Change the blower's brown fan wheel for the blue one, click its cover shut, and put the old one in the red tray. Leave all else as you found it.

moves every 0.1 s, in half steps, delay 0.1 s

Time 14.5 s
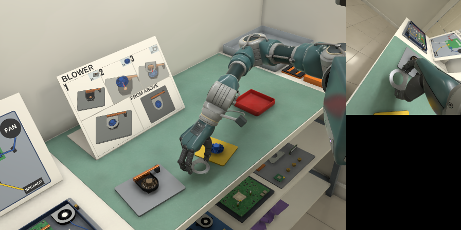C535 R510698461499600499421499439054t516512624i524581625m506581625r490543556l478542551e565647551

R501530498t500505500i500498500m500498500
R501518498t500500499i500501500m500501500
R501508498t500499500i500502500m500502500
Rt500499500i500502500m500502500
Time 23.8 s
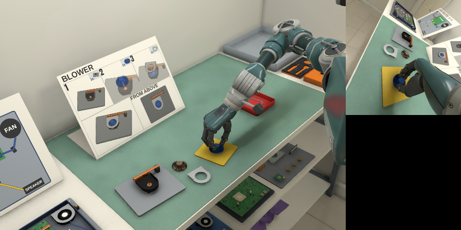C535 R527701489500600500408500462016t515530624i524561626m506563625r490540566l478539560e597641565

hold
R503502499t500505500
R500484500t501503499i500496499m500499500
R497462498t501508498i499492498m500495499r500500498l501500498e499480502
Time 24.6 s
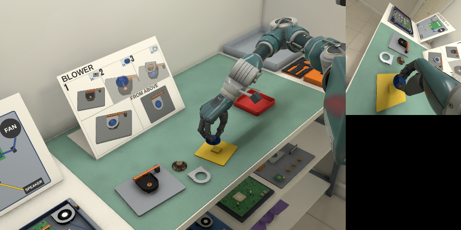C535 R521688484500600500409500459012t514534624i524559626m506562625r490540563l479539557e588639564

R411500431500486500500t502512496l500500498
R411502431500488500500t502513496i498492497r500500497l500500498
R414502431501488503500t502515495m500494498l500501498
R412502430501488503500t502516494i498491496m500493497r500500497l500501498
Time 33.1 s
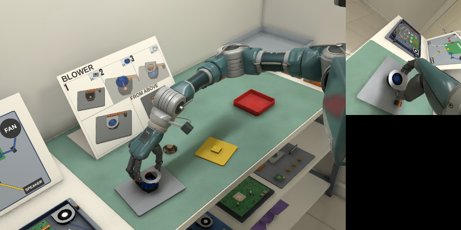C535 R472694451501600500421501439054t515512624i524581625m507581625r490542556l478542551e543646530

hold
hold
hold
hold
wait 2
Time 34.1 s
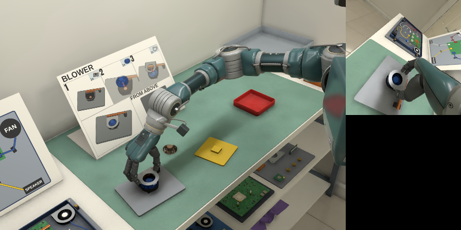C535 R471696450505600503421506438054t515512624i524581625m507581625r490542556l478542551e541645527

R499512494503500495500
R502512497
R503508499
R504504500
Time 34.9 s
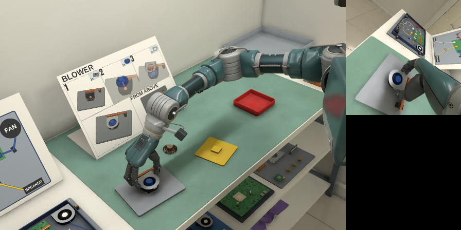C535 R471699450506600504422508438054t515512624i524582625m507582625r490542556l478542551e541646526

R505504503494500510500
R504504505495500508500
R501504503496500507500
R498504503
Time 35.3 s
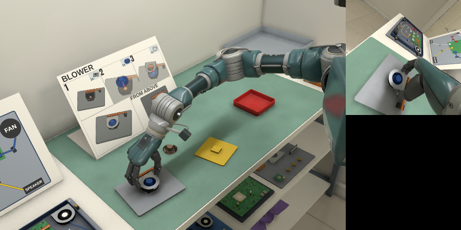C535 R471699451500600500421500438054t515513624i524582625m507582625r490542556l478542551e543648529

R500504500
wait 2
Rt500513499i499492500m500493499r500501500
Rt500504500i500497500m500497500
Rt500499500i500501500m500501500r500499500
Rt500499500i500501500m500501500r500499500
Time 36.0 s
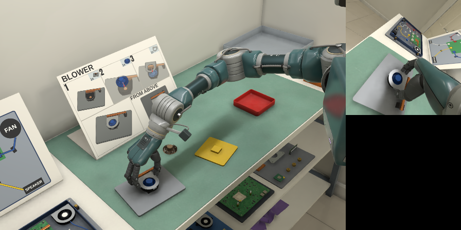C535 R471700451500600500421500438056t516511625i524583625m507583625r490543556l478542551e543649529

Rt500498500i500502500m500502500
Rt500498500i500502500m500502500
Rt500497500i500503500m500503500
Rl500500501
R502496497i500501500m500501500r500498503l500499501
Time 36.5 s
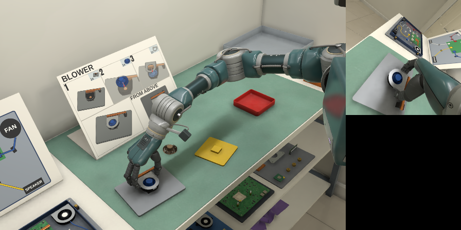C535 R471700451500600500421500438063t516508625i524586625m507586625r490542556l478542551e543649529

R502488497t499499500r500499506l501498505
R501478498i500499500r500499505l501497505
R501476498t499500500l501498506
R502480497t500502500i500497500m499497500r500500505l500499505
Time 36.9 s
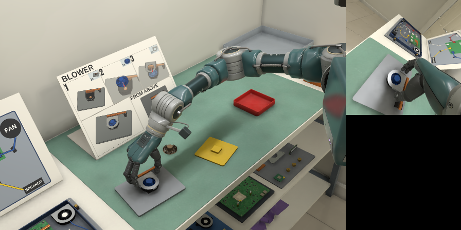C535 R471697451500600500421500438064t515507625i524586625m507586625r490540562l479539556e543647530

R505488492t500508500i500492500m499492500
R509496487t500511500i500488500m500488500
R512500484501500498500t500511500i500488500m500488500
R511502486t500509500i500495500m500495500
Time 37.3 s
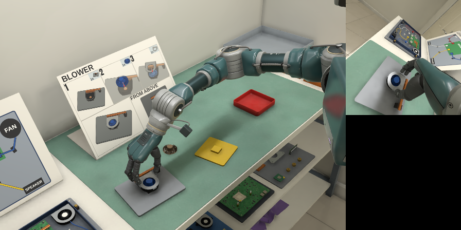C535 R472696449501600500421500438043t515517625i524575625m506575625r490540566l478539560e543647529

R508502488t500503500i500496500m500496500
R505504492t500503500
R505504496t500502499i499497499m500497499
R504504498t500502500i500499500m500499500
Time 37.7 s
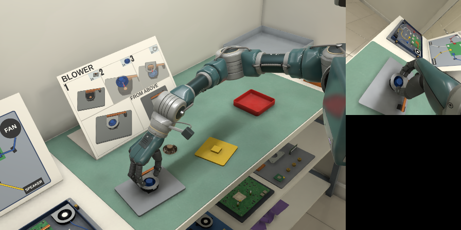C535 R473696448501600500421501438034t515522624i524571625m506571625r490540566l478539560e542647529

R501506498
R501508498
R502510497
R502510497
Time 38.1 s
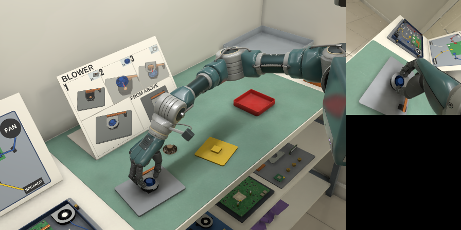C535 R473698448501600500421501438032t515523625i524571625m506571625r490540566l478539560e542648528

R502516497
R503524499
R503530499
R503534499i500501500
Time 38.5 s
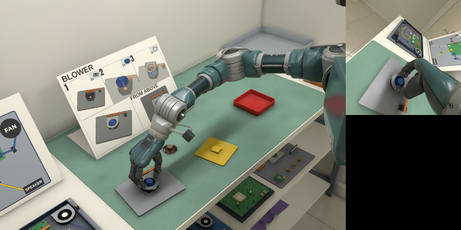C535 R473698448500600499421500438033t515523624i524570625m506570625r490540566l478539560e542648528

R503534499
hold
R504534500
Rt500501500
R504532500t500498500i500504501m500504501
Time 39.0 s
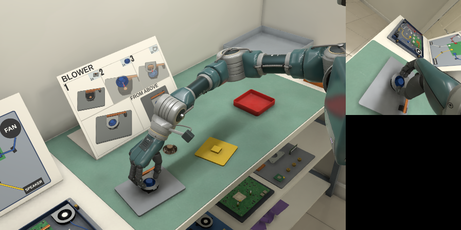C535 R473698448500600500421500438033t515522624i524570625m506570625r490540566l478539560e542648528

R504524500i500505501m500505501
R504514500i500506501m500506501
R504502500t501497501
R504490500i500506501m500506501
R503474502t501495501i500506500
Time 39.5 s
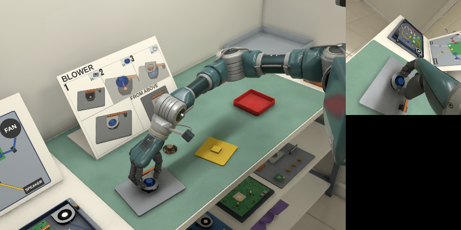C535 R473698448501600500421501438037t515522624i524575626m506574625r490540566l478539560e542648528

R506464509502502501500t500501501i500497500m500499501
R516472539502510501500t500505500i500494500m500495500
R525488568500518500500m500494500
R533496590500522500500i500498499m500498499
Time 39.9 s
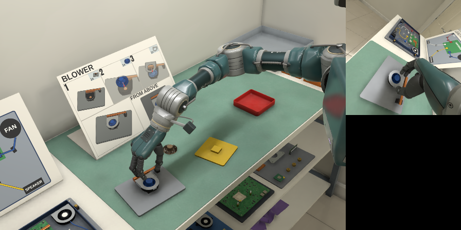C535 R476693456501600500417501444032t516524625i524571626m506572626r490540566l478539560e546645535

R535500594500524500500t500508498i500496499m500496498r500500499l501500499
R536502596500524500500t499501500i500497500m500497500r500500501l501500500
R534502595500524500500t500505499i500496500m500496500r500500499l500500499
R533502590500522500500t501509498i499494499m500495499r500500497l500500498
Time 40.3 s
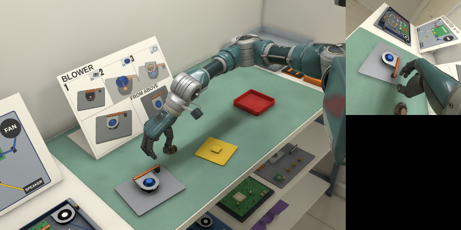C535 R483693477500600500409500459025t515528624i524567625m506568625r490540566l479539559e560644549

R529500580502520501500t500498500i500501500m501500500r499500500l500500501
R524500563503516499500i500502500m500501500r500500501l500500501
R517500544501512498500r500500502
R510500525500508500500
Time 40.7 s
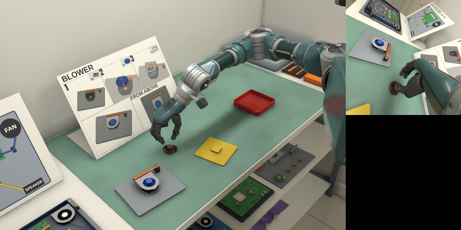C535 R487693491500600500404500471025t515527624i523568625m506567625r490540566l479539560e570643556

R507500514500504500500
R504500505
R502500501
hold
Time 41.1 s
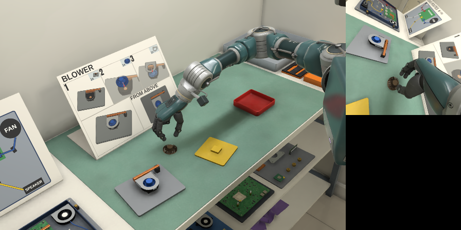C535 R488693493500600500404500473026t515526624i523568625m506567625r490540566l478539560e572642557

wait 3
R501498498
hold
hold
R502520497500502500500
R504540498
R504548498
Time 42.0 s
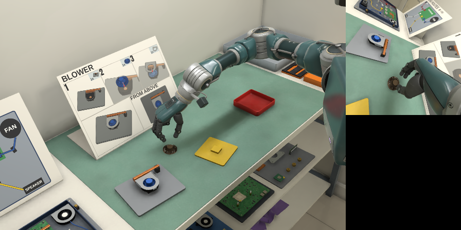C535 R488697493501600500404501473026t515526624i523568625m506567625r490540566l478539560e572644556

R502542497t500502500i500498500m500498500
R502532497t500504500i500496500m500496500
R501520498t500504500
R501508498t500504500i500496500m500496500
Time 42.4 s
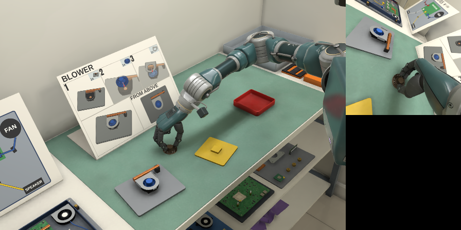C535 R488704493500600500404500473021t515529624i523565625m506564625r490540566l478539560e572647556

Rt500504500i500496500m500496500
Ri500496500m500496500
Rt500505500i500501500m500495500
Rt500505500m500501500
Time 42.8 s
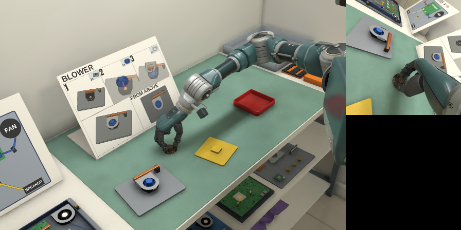C535 R488704493500600500404500473016t515531625i524562626m506561625r490540566l478539560e572647556

R504504498t500505500
R504502498t500503499i500498500m500498499
R504484498t501508497i499495499m500493498r500500499l501501499
R504460498499502502500t501514495i499491498m500489496r500500497l501500497
R510430504t501517494i499491497
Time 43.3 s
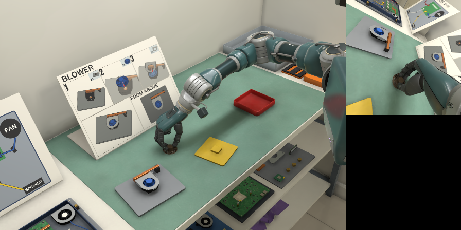C535 R488702493501600500404501473013t515533624i523562625m506560625r490540565l479539559e573646556

R522420514502504501500r500500497l501500497
R549442534500512500500r500500497l501500497
R577474554500518500500
R591494565500520500500r500500497l500500498
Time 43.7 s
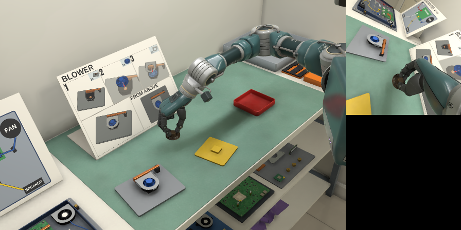C535 R495689499500600500402500480011t515534624i524561625m507559625r490540561l480539555e583640562

R593500566500520500500r500500497l500500498
R591502565501520498500
R589500564501520498500r500501498l500501498
R589500564501520498500
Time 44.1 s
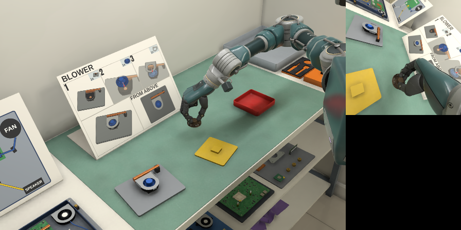C535 R515689513499600500400499494011t515534624i524561625m507559625r491540558l479539553e607634567

R591500565500520500500
R593500566498520499500r499501499l500501499
R593500566499520497500e620452475
R591500565501520498500e618454464
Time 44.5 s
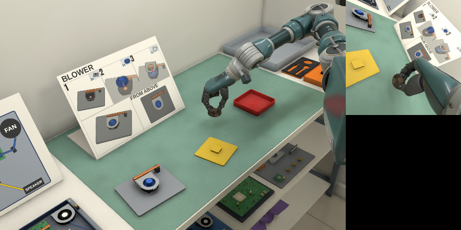C535 R534689528499600500400500509011t515534624i524561625m507559625r490541557l479541552e632624565

R589500564500520500500t502516495r500501499l500501499e613454453
R591502565500520500500e609454444
R590500567500520500500
R587500565501520498500
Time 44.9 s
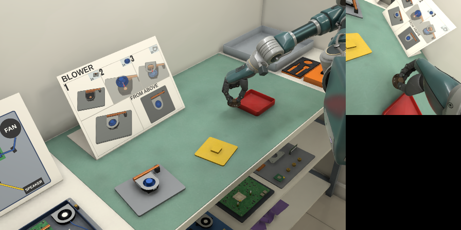C535 R553689542499600500403499524011t516534624i524561625m507559625r490542556l478542551e656614554

R580500561501520498500
R562500547501516498500
R547500535500510500500
R529502521500506500500
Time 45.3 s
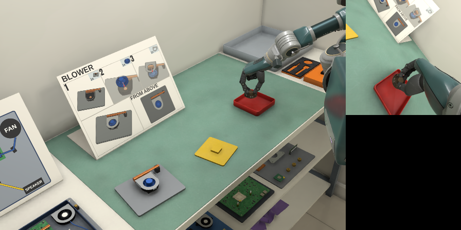C535 R568689554500600500407500536011t516534624i524561625m507559625r490542556l478542551e667606543

R516500512501504498500
R507500504
hold
R499500497500500500500
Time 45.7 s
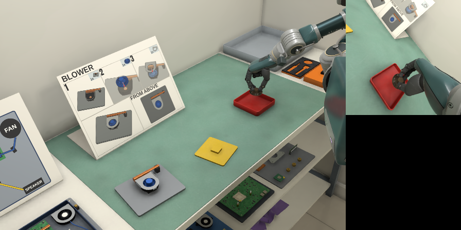C535 R571689557500600500408500538011t516534624i524561625m507559625r490542556l478542551e668605541

hold
R498502496
R497516493
R496532491
R496542491
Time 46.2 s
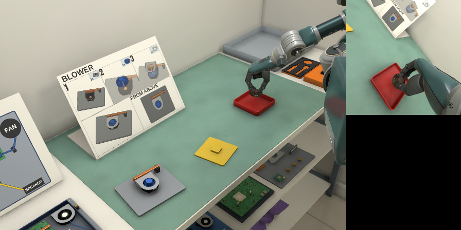C535 R571693556500600500408500538011t516534624i524561625m507559625r490542556l478542551e667607543

R497546493e496536517
R498542496e496534514
R499534497t501512496i499494498m499494497r500501500e495524511
R499524497t500504499i500498499m500498499e495514508
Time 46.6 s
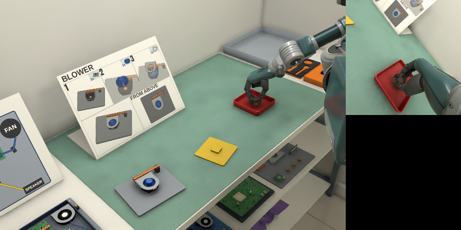C535 R571701555500600500408500538011t516534624i524561625m506559625r490542556l478542551e666614546

R499516497t500499500i500501500m500501500r500499500e496506507
Rt500499500i500501500r500499500e498504503
Rt500498500i500502500m500502500
Rt500497500i500502500m500502500
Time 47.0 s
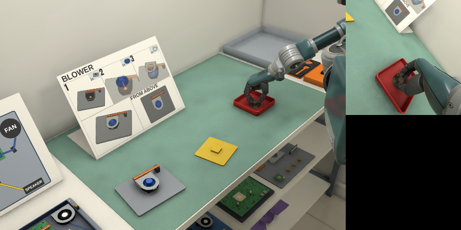C535 R571703555500600500408500538014t515533624i524563625m506561625r490542556l478542550e666615546

Rt500493500i500506500m500507500r500500501l500499501
Rt500492501i500505500m500507500r500498503l500499503
R498492499t500491501m500505500r500499506l501498506
R501476498t500492501i499502500r500499504l500500504
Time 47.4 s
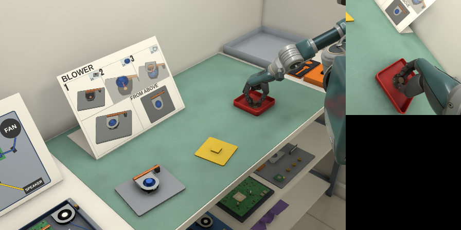C535 R571703555500600500408500538026t515527624i524568625m507568625r490540559l478540553e666614546

R505454496t500491500i499506500m500506500r500500503l500500502
R513436491t500490500i500511500m500511500r500500502l500500502e518450469
R519430489e522442457
R525434487r500500502e521438452
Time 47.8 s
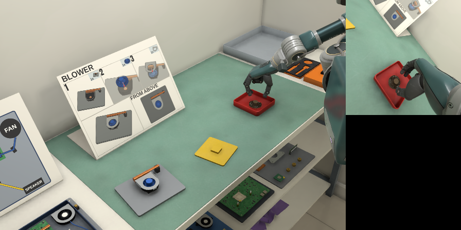C535 R573691554500600500408500538046t515516624i524578625m507577625r490540563l478540557e670605540

R522448488r500500502l500500502e516444456
R517462492m500501500r500500502e510456466
R509476494r500500502e505470477
R505484496l501499501e502480485
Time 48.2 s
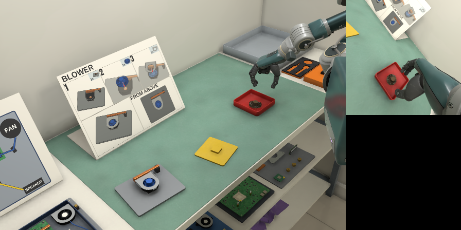C535 R577682553500600501408500538050t515514624i524580625m507579625r490540565l478540559e673596532

R502492497e500490493
hold
hold
hold
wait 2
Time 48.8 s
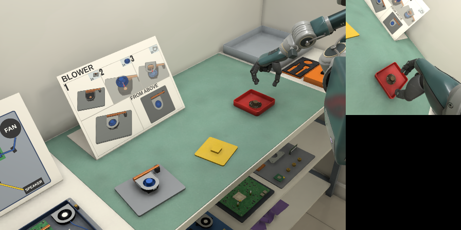C535 R578681553500600500408500538050t515514624i524580625m507579625r490540566l479539559e673595531

R495502497
hold
hold
hold
hold
